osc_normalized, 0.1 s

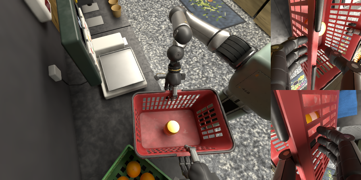R 398 -260 1197, 33 50 -80, -44 -67 -60, 2, tips 0 -9 144, 23 11 147, 0 10 146, -23 11 146. L 549 -28 1251, -34 -53 -77, -44 -64 64, 35, tips 0 27 145, 23 -25 146, 0 -26 146, -23 -25 146. Camera 707 -141 1865, -24 -37 -90, -80 60 -3

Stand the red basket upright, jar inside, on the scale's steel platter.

[0.000, 0.000, 0.000, 0.000, 0.000, 0.000, 1.00, 0.000, 0.000, 0.000, 0.000, 0.000, 0.000, 0.000, 0.000, 0.000, 0.000, 0.000, 0.000, 0.007, 0.009, 0.097, 0.000, 0.000, 0.000, 0.14, 0.000, 0.020, 0.001, 0.000, -0.025, 0.001, 0.000, -0.019, 0.001, 0.000, -0.025, 0.001]
